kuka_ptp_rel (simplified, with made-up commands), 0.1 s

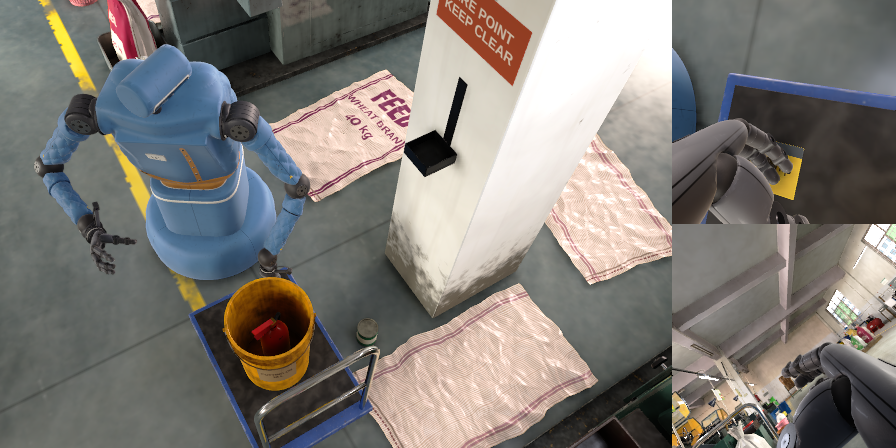R joints 23 43 -35 120 -130 -15 -124, 551 -99 694, 26 97 4, 89 -25 39, 96, tips 17 -13 122, 29 106 123, 6 107 125, -18 107 121. L joints 28 36 -56 70 28 -40 -148, 438 323 190, 69 -10 -72, 71 -10 70, 44, tips 18 -15 123, 26 -78 125, 6 -75 124, -15 -76 121. Torso joints 63. Camera 1448 570 2256, -55 0 -83, -4 100 2

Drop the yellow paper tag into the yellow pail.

L: PTP_REL {A1 -0.66, A2 -0.77, A3 0.02, A4 0.95, A5 -1.95, A6 -0.93, A7 1.62}
L: GRIP(54.5)
L: SET_middle({middle_x 0.0, middle_y -1.9, middle_z 0.3})
